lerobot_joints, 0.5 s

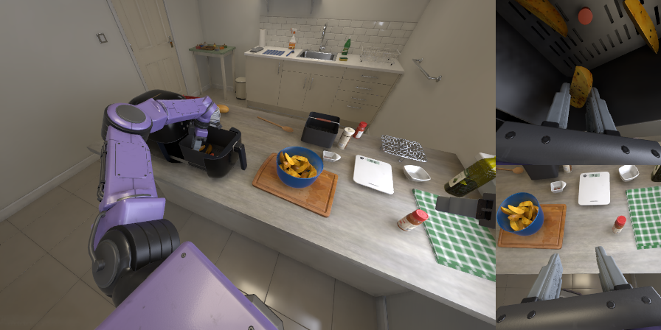R joints 106 63 109 125 58 99 12, 480 -167 370, 60 24 -76, 37 -93 0, 50. L joints 130 61 21 66 71 107 -74, 436 629 129, -35 21 -91, -51 -86 0, 26. Torso joints 827. Base. Head 38 46. Camera 113 51 644, 54 43 -72, 62 -78 0
{"right_j1.pos": 105.8, "right_j2.pos": 63.1, "right_j3.pos": 108.6, "right_j4.pos": 125.0, "right_j5.pos": 57.7, "right_j6.pos": 99.1, "right_j7.pos": 12.4, "right_grip.pos": 53, "left_j1.pos": 130.3, "left_j2.pos": 60.9, "left_j3.pos": 20.8, "left_j4.pos": 66.0, "left_j5.pos": 71.5, "left_j6.pos": 107.5, "left_j7.pos": -74.0, "left_grip.pos": 28, "t1.pos": 827.2, "forward.pos": 0.0, "left.pos": 0.0, "turn_left.pos": 0.0, "pan.pos": 38.3, "tilt.pos": 46.0}

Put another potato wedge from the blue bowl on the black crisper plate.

{"right_j1.pos": 105.8, "right_j2.pos": 63.1, "right_j3.pos": 108.6, "right_j4.pos": 125.0, "right_j5.pos": 57.7, "right_j6.pos": 99.0, "right_j7.pos": 12.4, "right_grip.pos": 53, "left_j1.pos": 117.7, "left_j2.pos": 61.1, "left_j3.pos": 26.1, "left_j4.pos": 63.1, "left_j5.pos": 75.8, "left_j6.pos": 97.9, "left_j7.pos": -68.6, "left_grip.pos": 26, "t1.pos": 827.2, "forward.pos": -0.1, "left.pos": 0.0, "turn_left.pos": 0.0, "pan.pos": 38.3, "tilt.pos": 46.0}
